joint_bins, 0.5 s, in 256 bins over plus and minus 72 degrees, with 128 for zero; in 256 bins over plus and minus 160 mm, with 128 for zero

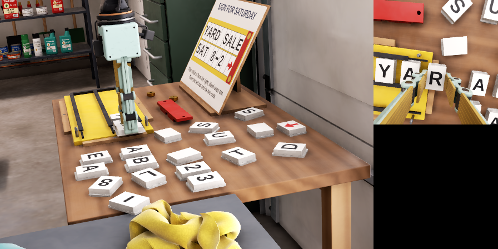R joints -1 43 111 -1 26 2, 750 6 48, 0 -1 -100, 0 -100 1, 43. Torso joints 69. Camera 587 -1341 456, 21 93 -30, 96 -25 -9

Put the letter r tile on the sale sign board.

125 129 128 128 127 131 49 128
